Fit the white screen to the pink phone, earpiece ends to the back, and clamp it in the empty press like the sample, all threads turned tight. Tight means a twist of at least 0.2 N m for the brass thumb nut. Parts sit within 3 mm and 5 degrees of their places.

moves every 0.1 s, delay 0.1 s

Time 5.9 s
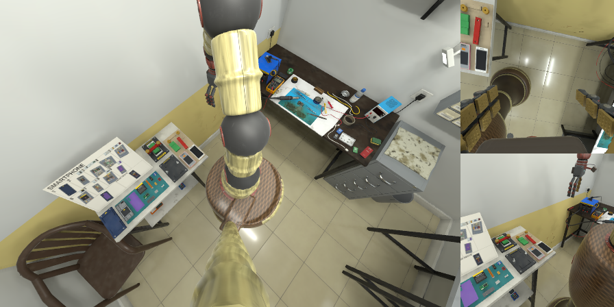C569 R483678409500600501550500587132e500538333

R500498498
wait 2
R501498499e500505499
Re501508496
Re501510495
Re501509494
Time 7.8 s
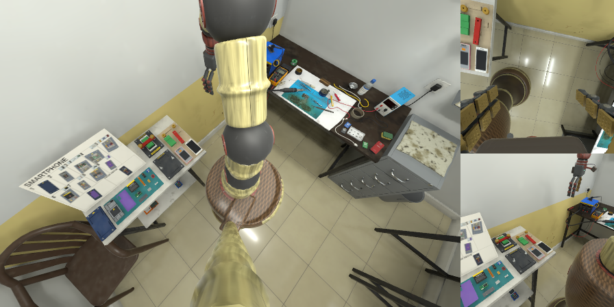C569 R483653409500600501550500587132e503531321

R501499499e501514496
Re501514496
Re501514496
Re500511497
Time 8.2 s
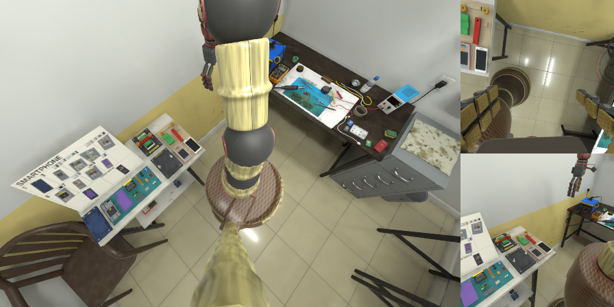C569 R483645409500600501550499587132e503530317

Re500508499
R500499499
hold
hold
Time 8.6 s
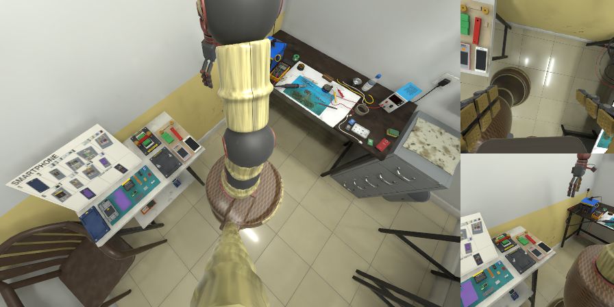C569 R483643409500600501550500587132e504530316

hold
hold
R491505488500501500460
R479512478500502500460
R469518469500502500460
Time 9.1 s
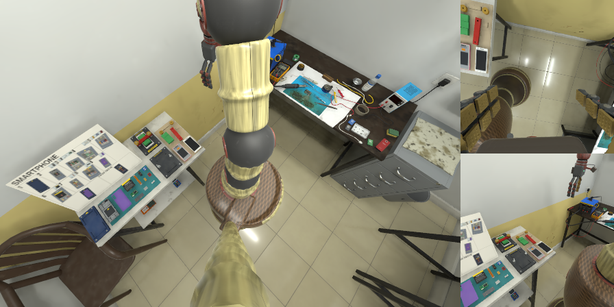C569 R481644408500600500550500586132e503530316

R465520464501503500500
R463523462500503500500
R463523462500504501500
R463523463499504501460
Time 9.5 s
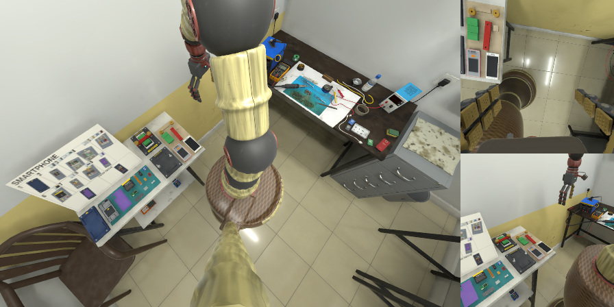C569 R467653394501600501554498584126e500529311

R463523462499504501460
R463523462500504501461
R463523462500505501500
R463522462499505501500
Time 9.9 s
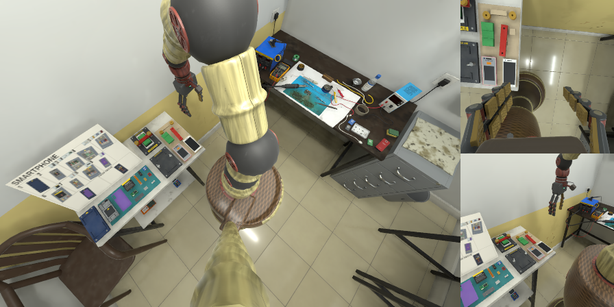C569 R451664379501600501559498580091e495530309

R463523462499504501500
R462524463499504501500
R463524463499504502500
R465527465499504502500
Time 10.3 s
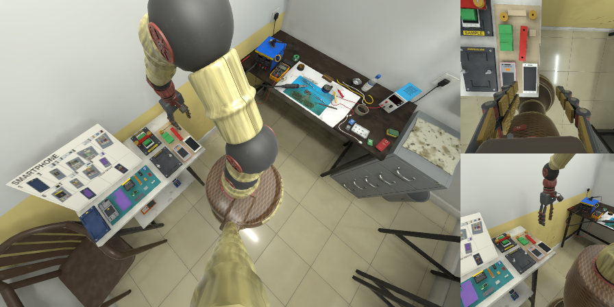C569 R435674363502600501565498576071e487533309

R468532468500503501500
R474541475
R481548481499501501500
R491552489
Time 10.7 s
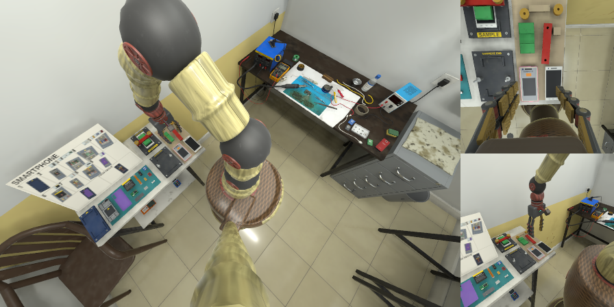C569 R421689350502600501568498573071e474539311

R497550496
R501539500
R501525501
R501511501
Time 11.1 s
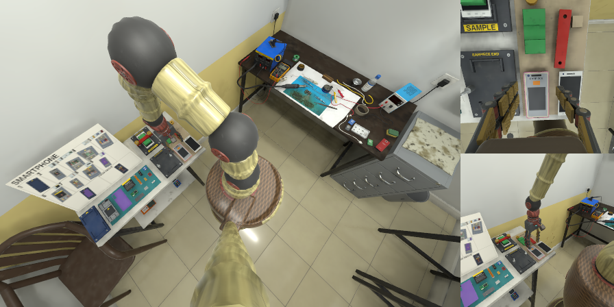C569 R418710347501600500569499573071e461551318

R502503500
hold
hold
hold
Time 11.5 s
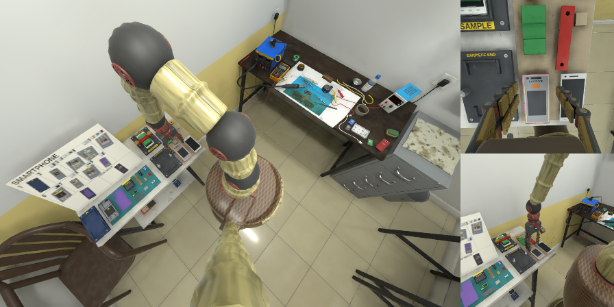C569 R418713347501600500568500573071e460552319

hold
hold
R502498500
R502497500
hold
